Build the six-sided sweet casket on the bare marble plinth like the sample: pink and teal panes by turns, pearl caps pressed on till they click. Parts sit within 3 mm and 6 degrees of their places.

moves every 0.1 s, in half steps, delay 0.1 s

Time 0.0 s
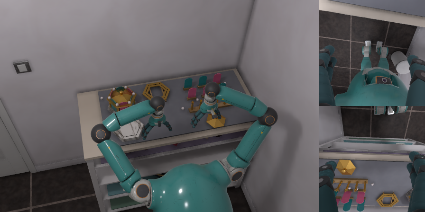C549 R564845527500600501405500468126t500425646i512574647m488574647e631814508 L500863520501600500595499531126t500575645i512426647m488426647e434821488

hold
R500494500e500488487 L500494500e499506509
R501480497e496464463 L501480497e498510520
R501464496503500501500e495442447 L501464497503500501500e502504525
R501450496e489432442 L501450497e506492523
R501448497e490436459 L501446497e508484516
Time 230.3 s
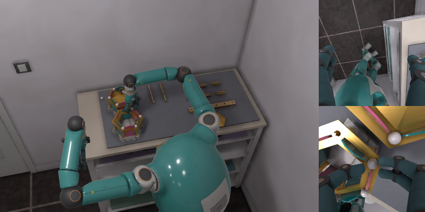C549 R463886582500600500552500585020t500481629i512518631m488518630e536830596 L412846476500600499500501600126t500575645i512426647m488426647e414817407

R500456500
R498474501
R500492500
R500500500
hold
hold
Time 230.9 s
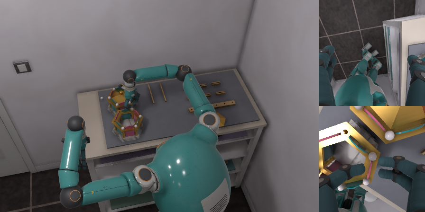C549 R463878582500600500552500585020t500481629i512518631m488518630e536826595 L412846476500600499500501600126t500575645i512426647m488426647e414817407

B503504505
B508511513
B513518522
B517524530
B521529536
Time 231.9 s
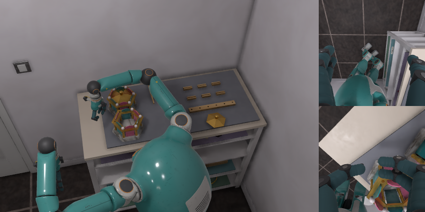C549 R414879559500600500534500594020t500481629i512518631m488518630e488826587 L386847446500600500481500598126t500575645i512426647m488426647e402817381

B514520525
B510513517
B504506508
hold
hold
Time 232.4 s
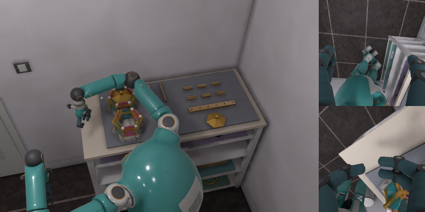C549 R398879549501600500528500596020t500481629i512518631m488518630e466826581 L378847434500600500474500597126t500575645i512426647m488426647e398817368

hold
hold
hold
hold
hold
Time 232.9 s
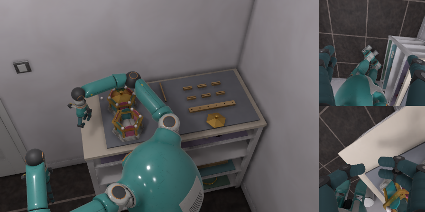C549 R399878549500600500528500596020t500481629i512518631m488518630e467826581 L378847434500600499474501597126t500575645i512426647m488426647e398817368

R510500530t500495500i500506500m500506500
R521502561500502500500
R531504585501504502500
R535504598501504502500i500502500m500502500
R535504604501504502500
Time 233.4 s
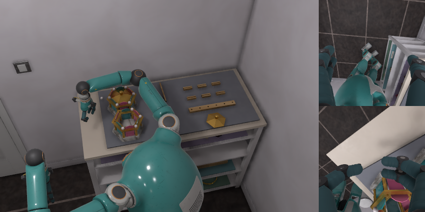C549 R404879564499600500530500595030t500476629i512523631m488523631e473827586 L379846434500600499474500597126t500575645i512426647m488426647e398817368

R535504604500504500500
R535502602500504500500
R535504604503504501500
R535504604503504501500e543500515
R537504604e535498511
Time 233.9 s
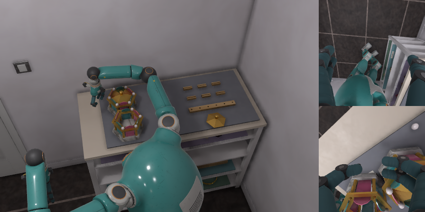C549 R413880592498600501533500594031t500476629i512524631m488524631e488829594 L379846434500600499474500597126t500575645i512426647m488426647e398817368

R535502604501504502500
R535504604
R535508602503504501500
R535512602
R532520595503504501500
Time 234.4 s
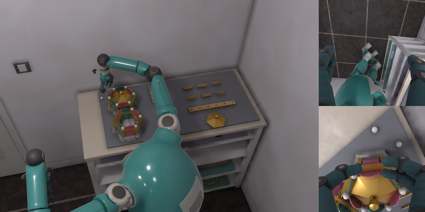C549 R423881621498600501536500593031t500476629i512524631m488524631e495830596 L379846434500600499474500597126t500575645i512426647m488426647e398817368

R529528581
R519532555502502499500
R510532530
R504520511
R501506504
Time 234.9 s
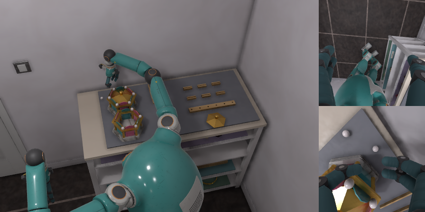C549 R429889637498600501538500592031t500476629i512524631m488524631e494835597 L379846434500600499474501597126t500575645i512426647m488426647e398817368

hold
hold
R498512507500504500500
R500524513
R501538508500504500500
R499548503
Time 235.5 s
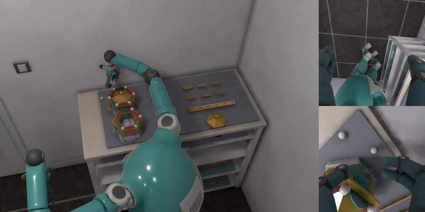C549 R429892638498600501540500592031t500476629i512524631m488524631e493837597 L379846434500600499474501597126t500575645i512426647m488426647e398817368

R500554500
R500550500
R500542500
R499532498
R500516500
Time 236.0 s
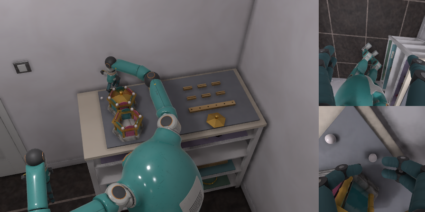C549 R429905639498600501541500591031t500476629i512524631m488524631e493842597 L379846434500600499474501597126t500575645i512426647m488426647e398817368

R500506500
hold
hold
R500512500498498501500t500505500i500495500m500496500
R501526502t500506500m500490500
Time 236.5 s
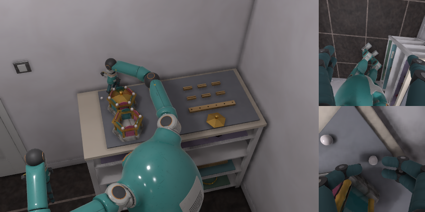C549 R428907639497600501541500591031t500476629i512524631m488524631e493843597 L379846434500600499474501597126t500575645i512426647m488426647e398817368

R501532502i500495500m500495500
R500530500t500503500i500495500m500495500
R500522500t500502500i500495500m500496500
R500512500t500502500i500495500
Rt500503500
